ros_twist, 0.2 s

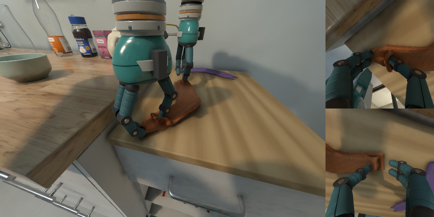R 570 -105 224, 0 0 -100, 100 0 0, 40, tips 0 -29 145, 12 28 146, -12 28 146. L 362 7 200, -1 0 -100, 56 -83 0, 41, tips 0 30 145, 12 -28 146, -12 -28 146. Base. Camera 195 -6 352, 80 -6 -59, -7 -100 0

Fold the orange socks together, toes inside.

right_twist: {linear: {x: 0.000, y: -0.083, z: 0.149}, angular: {x: 0.00, y: 0.00, z: 0.00}}
right_gripper: {position: 0.040}
right_thumb: {thumb_x: 0.000, thumb_y: 0.000, thumb_z: 0.000}
right_index: {index_x: 0.000, index_y: 0.000, index_z: 0.000}
right_middle: {middle_x: 0.000, middle_y: 0.000, middle_z: 0.000}
left_twist: {linear: {x: -0.002, y: 0.003, z: -0.016}, angular: {x: 0.00, y: 0.00, z: 0.00}}
left_gripper: {position: 0.041}
left_thumb: {thumb_x: 0.000, thumb_y: 0.000, thumb_z: 0.000}
left_index: {index_x: 0.000, index_y: 0.000, index_z: 0.000}
left_middle: {middle_x: 0.000, middle_y: 0.000, middle_z: 0.000}
cmd_vel: {linear: {x: 0.000, y: 0.000}, angular: {z: 0.00}}
